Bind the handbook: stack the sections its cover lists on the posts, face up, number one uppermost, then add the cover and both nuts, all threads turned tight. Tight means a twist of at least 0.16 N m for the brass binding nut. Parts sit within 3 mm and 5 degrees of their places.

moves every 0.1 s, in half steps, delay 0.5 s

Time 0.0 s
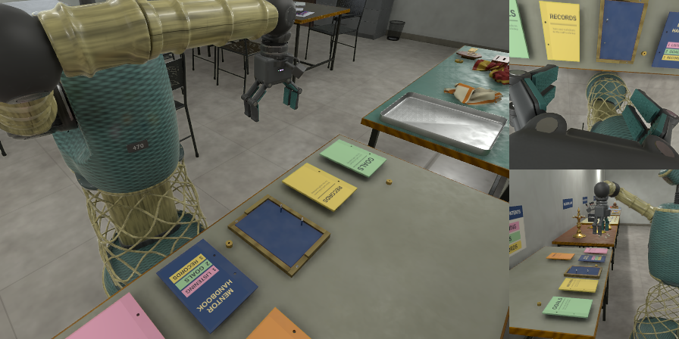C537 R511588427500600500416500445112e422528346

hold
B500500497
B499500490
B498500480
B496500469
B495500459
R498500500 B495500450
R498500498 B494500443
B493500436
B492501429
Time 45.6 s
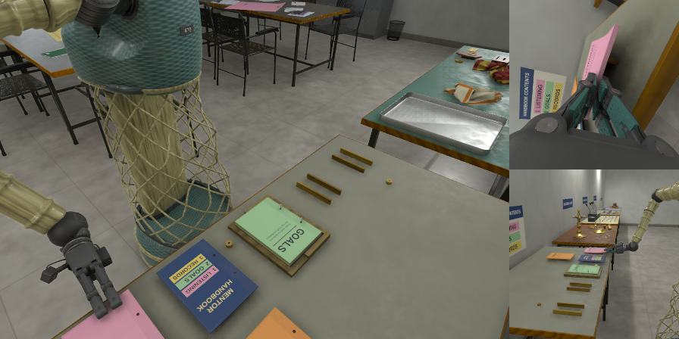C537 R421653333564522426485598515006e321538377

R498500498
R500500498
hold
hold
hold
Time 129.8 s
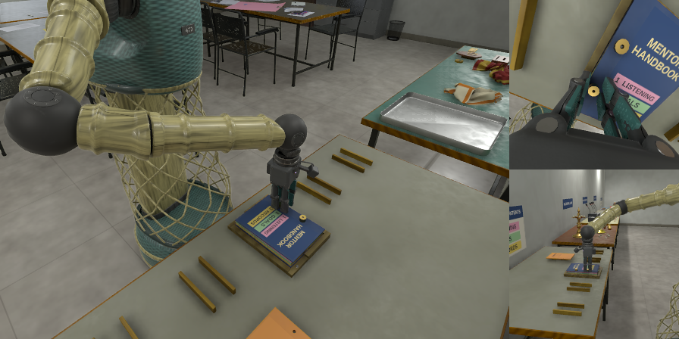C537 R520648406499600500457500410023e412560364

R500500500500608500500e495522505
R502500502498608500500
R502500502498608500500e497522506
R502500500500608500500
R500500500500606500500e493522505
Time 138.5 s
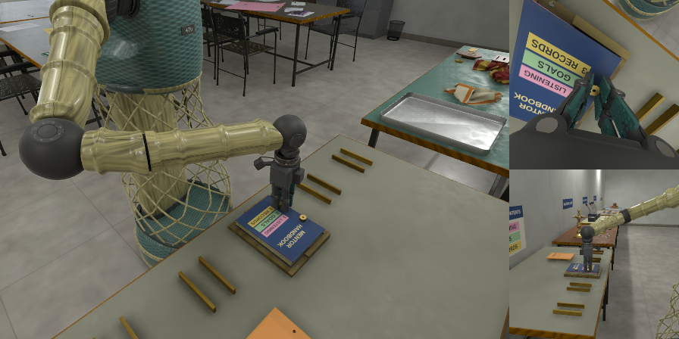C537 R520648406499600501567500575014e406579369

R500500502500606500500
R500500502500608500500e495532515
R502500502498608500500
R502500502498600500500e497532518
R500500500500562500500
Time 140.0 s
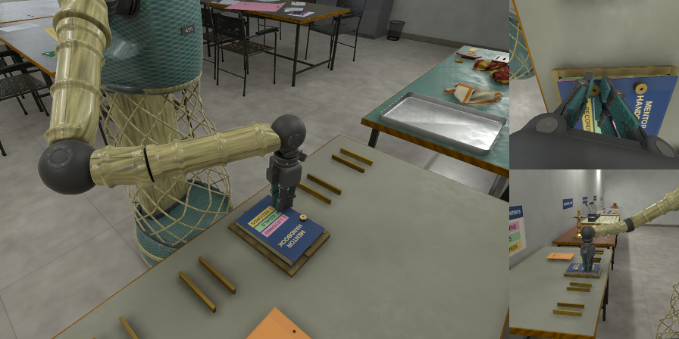C537 R520648406500600500553500415016e404593376

R500500500502394500500e504476489
R500498500502394500500
R500500500502392500500e504478490
R502498500500392498500
R500500502502394498500e503478492
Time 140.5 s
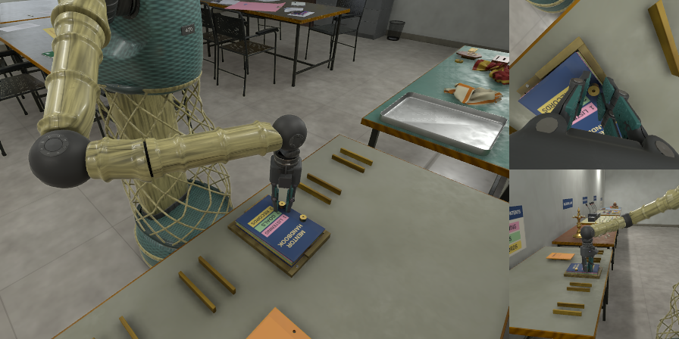C537 R520648406499600500600501499023e405585372

R500498500502394500500
R500500500500392500500e507478493
R502498500500392500500
R500500502500394500500e505480493
R500498500502394500500
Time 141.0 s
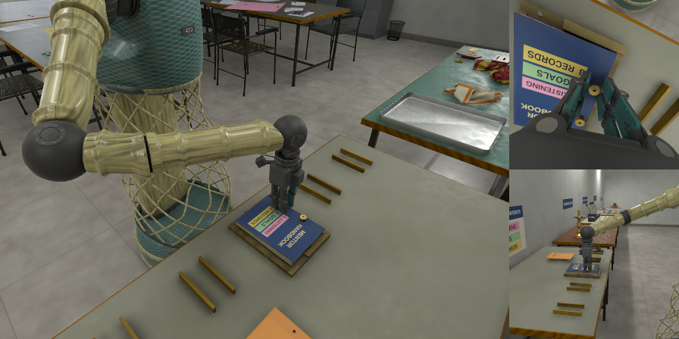C537 R520649406499600501555500583023e407578369

R500500502502394500500e505482495
R500498500500394500500
R500500500500392500500e505482495
R502498500502392500500
R500500502502392500500e505482495
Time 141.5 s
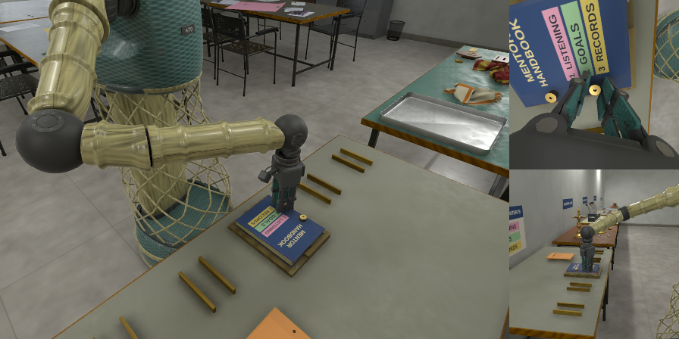C537 R520649406499600500461499592023e409572367

R502498500500394500500
R500500500500394500500e507484497
R502496500502392500500
R498500502502392500500e505484497
R500498500500394500500
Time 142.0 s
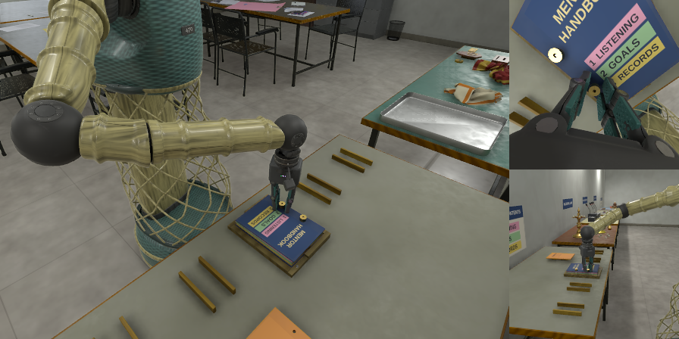C537 R520649406499600500401499517023e410566365

R500500500500396500500e505484497
R502498500500396500500
R500500502500442500477
R500498502500524500500e498508502
R500500502500582500500
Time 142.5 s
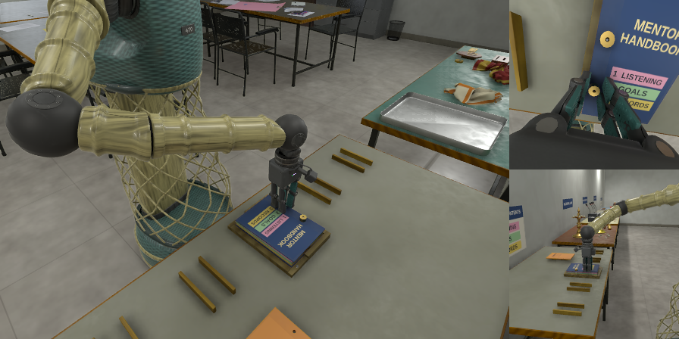C537 R520649406499600500440500420023e412560364

R502500500500604500500e493518503
R502500500500608500500
R500500500498608500500e493522505
R502500500498608500500
R502500502498606500500e495522505
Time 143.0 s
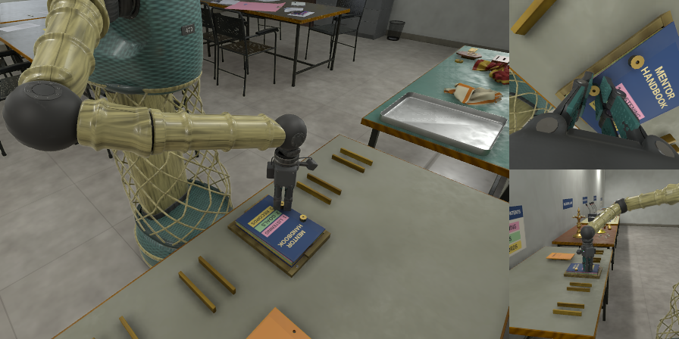C537 R520649406499600500481500402015e413558363

R500500500498606500500
R500500500500608500500e493522505
R500500500500608500500
R500500500498606500500e495524507
R500500500498606500500
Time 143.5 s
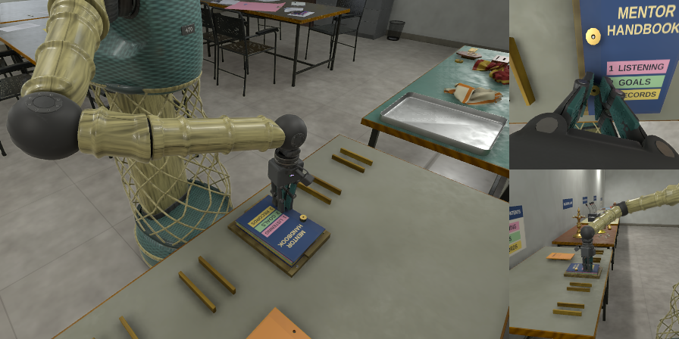C537 R520649406499600500408499462014e411563364

R502500502498608500500e495522507
R502500502498608502500
R500500502498606502500e495524507
R500500500498606500500
R500500500500608500500e492526509
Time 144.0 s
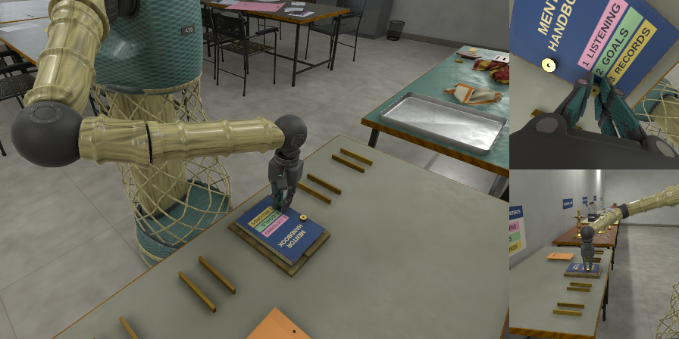C537 R520649406499600501418499557014e409569366

R500500502500608500500
R502500502498606502500e494526509
R502500502498606502500
R500500502498608502500e494526511
R500500502500608500500
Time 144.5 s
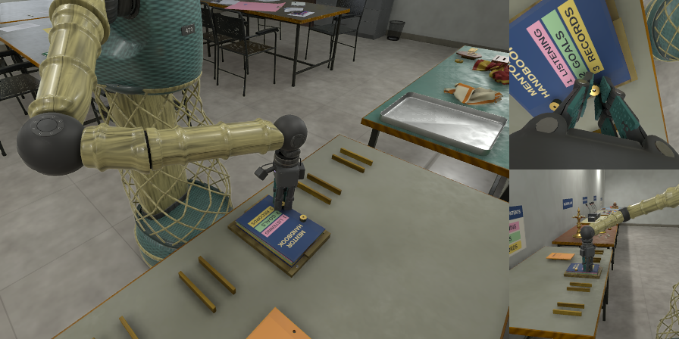C537 R520649406499600501503499600014e408574367

R500500502500606500500e494528511
R500500502498606502500
R500500502498606502500e498530514
R502500500500608502500
R500500502500608500500e497532518
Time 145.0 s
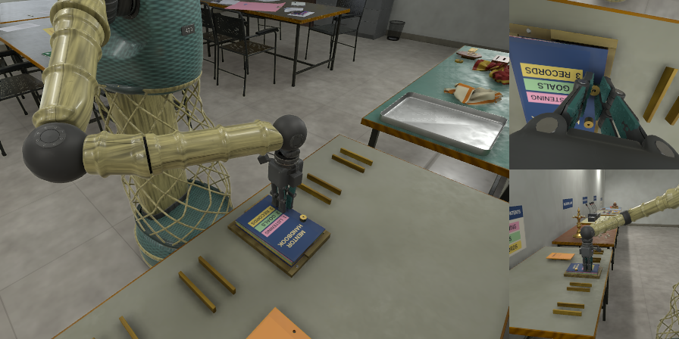C537 R520649406499600501586500552014e406581370

R500500502500606500500
R502500502500600502500e499534518
R502500500500564502500
hold
hold
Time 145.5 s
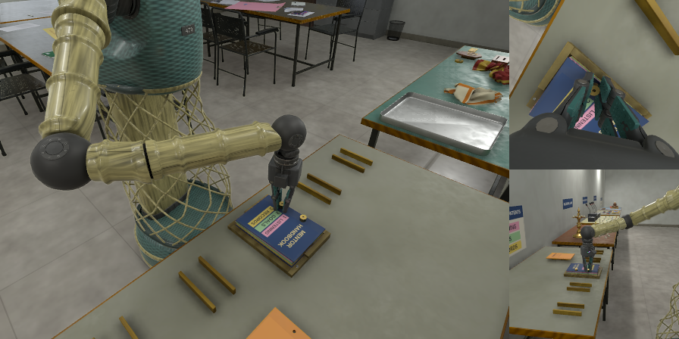C537 R520649406500600501590501456014e404588373

R500500502500500500500
hold
hold
R500500500500456500510
R500500500500410500509e502474486
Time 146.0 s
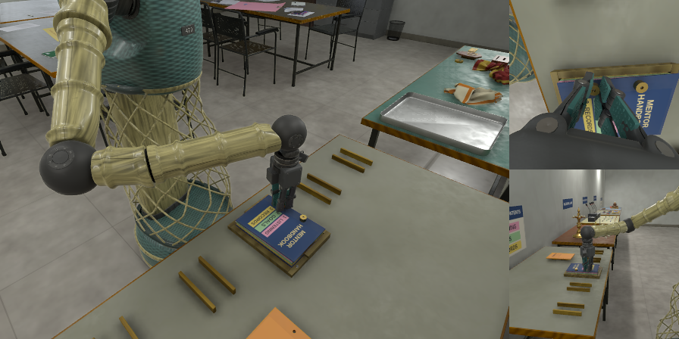C537 R520649406499600501542501409014e404594376

R500500500500394500500
R500500502502394500500e505470485
R500500502502392500500
R502498502502392498500e504472487
R502498500502392498500
R500500500500394500500e504476489
R500500500500394500500
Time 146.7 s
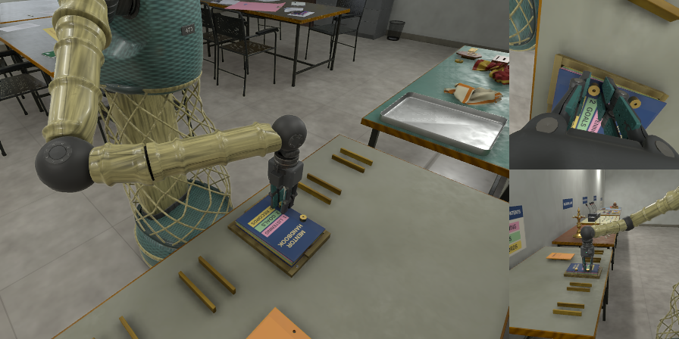C537 R520649406499600500582501442023e404590374

R500500500502394500500e506478491
R500498500502394500500
R500500502502392500500e505478493
R502500500500392500500
R502500500500394498500e505478493
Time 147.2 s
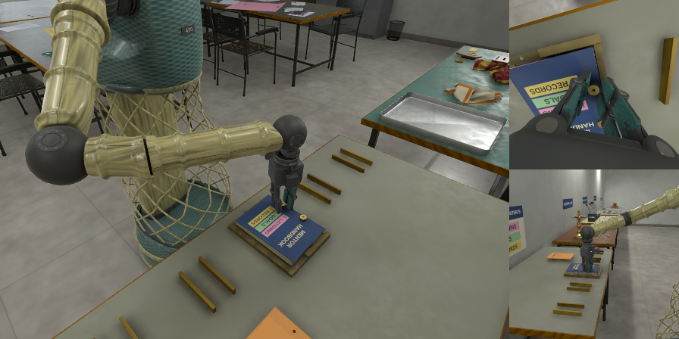C537 R520649406499600501593500537023e406582370

R502498500502394500500
R500498500502392500500e505480493
R500500500502392500500
R500500502500392500500e507482495
R500498502500394500500
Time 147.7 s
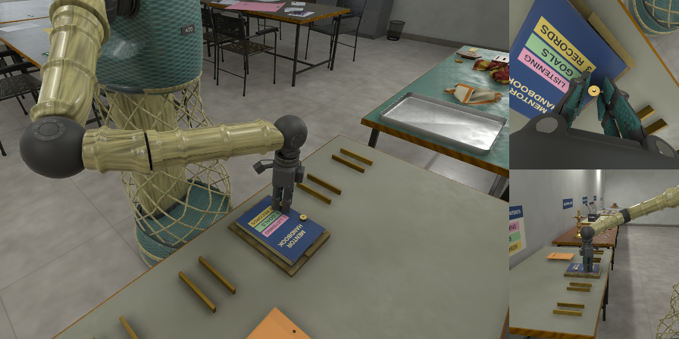C537 R520649406499600500519500598023e408575368

R500498500502394500500e505480495
R500498500502392500500
R500500500500392500500e505482495
R502498500500394500500
R500500502502394500500e505486497
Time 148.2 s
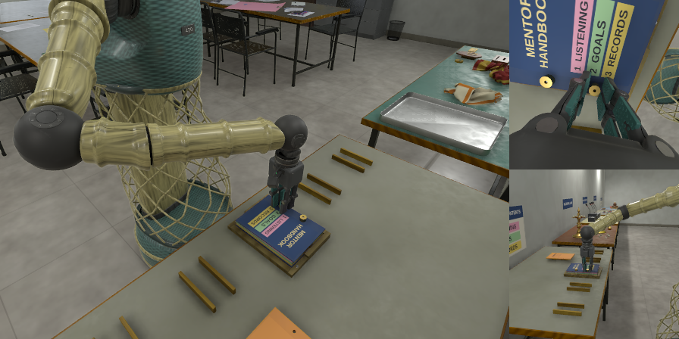C537 R520649406499600500428499569023e409570366

R502498500502392500500
R500502500500392500500
R502498500500394500500e507484497
R500498502502396500500
R500500502502396500500
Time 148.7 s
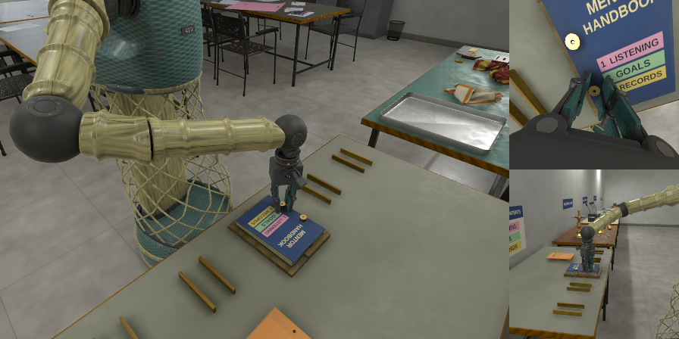C537 R520649406499600500405499468023e411563364

R500498500500442500477
R500500500500524500500e496510501
R500498500500582500500
R502498500498604500500e493518503
R504498503498608500500
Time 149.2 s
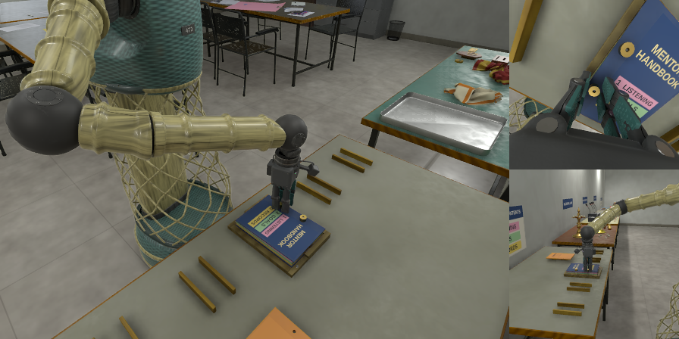C537 R520649406499600500475500403023e413558363

R502500500498610500500e493522505
R502500500498608500500
R502500500498608500500e493522505
R502500502500608500500
R502500502500608500500e495526507
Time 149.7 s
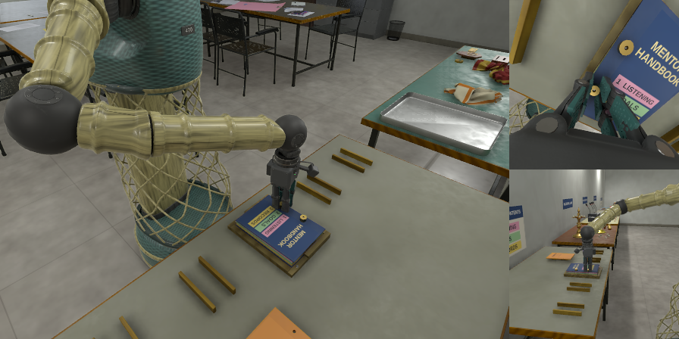C537 R520649406499600500438500422014e412561364

R502500500498608500500
R502500502498606500500e495520505
R502500500500608500500
R502500500500608500500e495524507
R502500500498608502500
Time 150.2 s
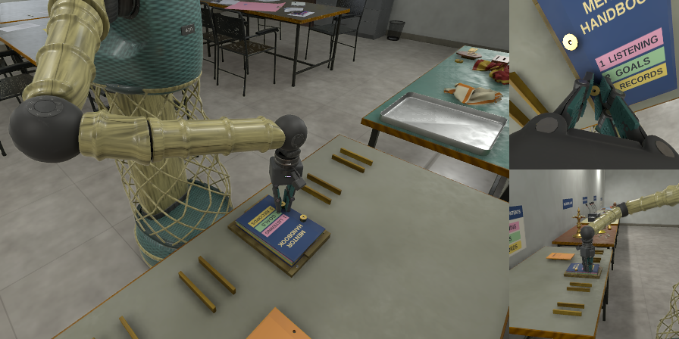C537 R520649406499600500400499500014e411565365

R502500500498608502500e494528509
R502500500500606500500
R502500500498606500500e492526509
R502500502498608500500
R502500502498608500500e494526509
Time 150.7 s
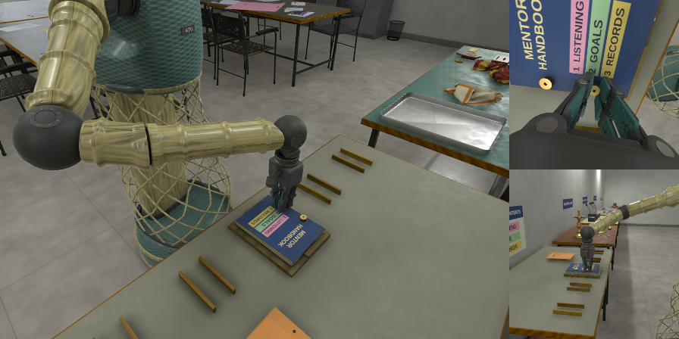C537 R520649406499600501446499584014e409571366

R502500502500608500500
R502500502500608500500e496528511
R502500502500610502500
R502500502498610502500e496530513
R502500502498608500500
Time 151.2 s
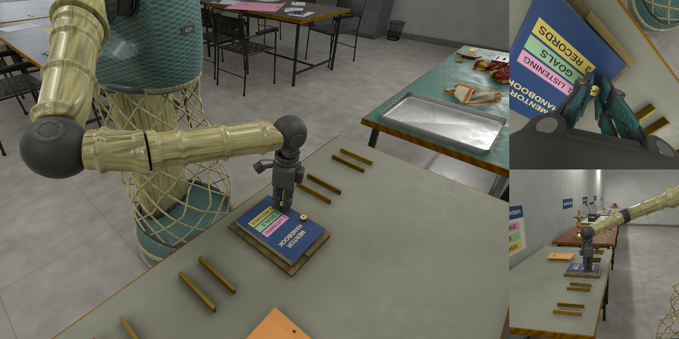C537 R520649406499600501550500587014e407578369

R502500502500608500500e493532515
R502500502500610500500
R502500502500610500500e495532515
R502500502498610500500
R502500502498604500500e497536520
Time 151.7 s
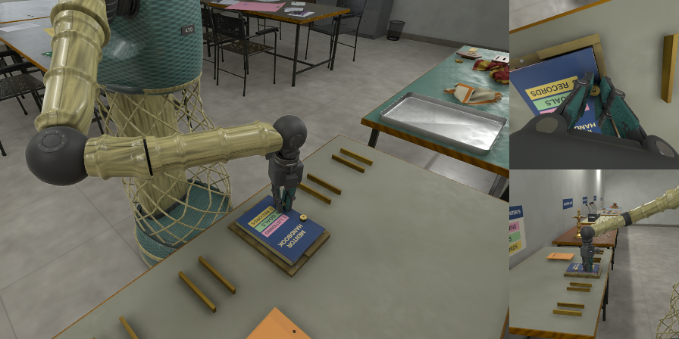C537 R520649406499600500600501506014e405585372

R504500503500568500500
R502500502
hold
hold
R502500502500504500526
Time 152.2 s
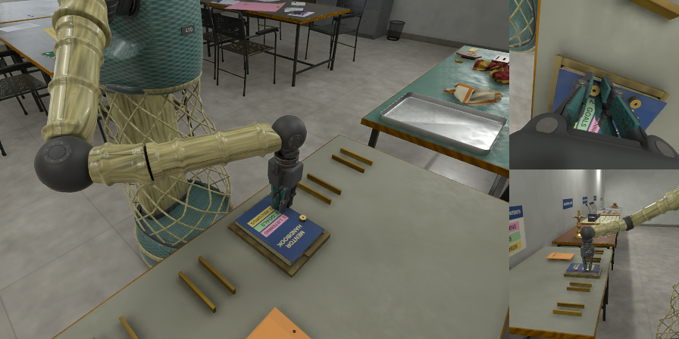C537 R519649406499600500560500420014e404593376

hold
hold
hold
R500496500500502500504
R500488500
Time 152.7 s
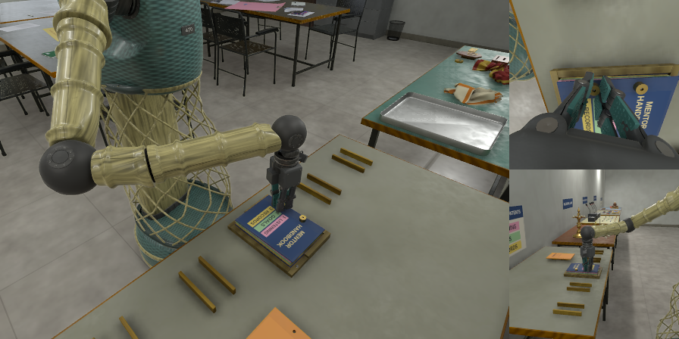C537 R519649406499600500544500410014e404594376

R502474500500500500510e500502502
R502460500e502504502
R502450500500500500509e504500501
R505440497e509496497
R507432495500500500508e515492497
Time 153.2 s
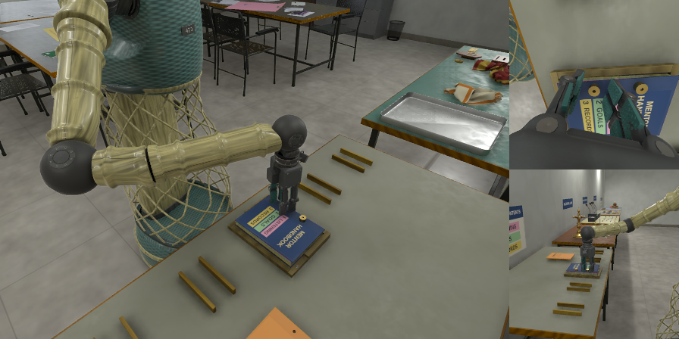C537 R520649406499600500542500409044e404594376

R509426494e519486495
R512426490500500500508e521482494
R512430490e523482494
R510442492e521486496
R507462495e514490498
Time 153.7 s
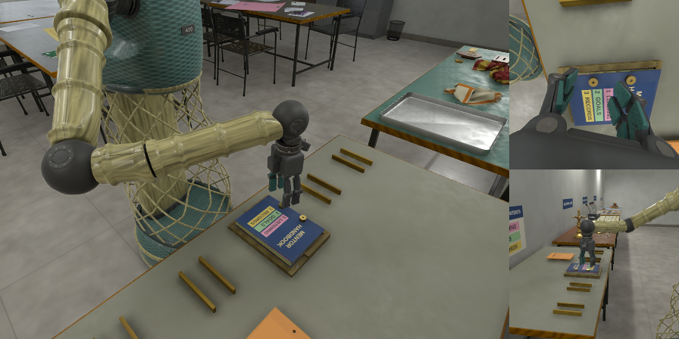C537 R520638405500600500542500409063e405594376

R505480497
hold
R500498502
hold
hold
